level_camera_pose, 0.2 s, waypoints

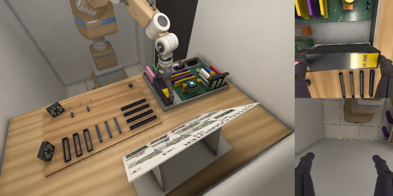R -879 222 1136, 0 100 0, 44 0 -90, 126, tips 0 -74 146, 0 74 147. L 66 517 503, 0 100 -1, 38 -1 -92, 126, tips 0 80 143, 0 -81 141. Base. Camera 602, -2 76 64, 100 3 0
R280555534500600500544500410126t500500500i500500500 L516629376500600499538499408126t500500500i500500500 B500500500

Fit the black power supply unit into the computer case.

R280556534 L517630376501600499539499408126t500458509i500563505
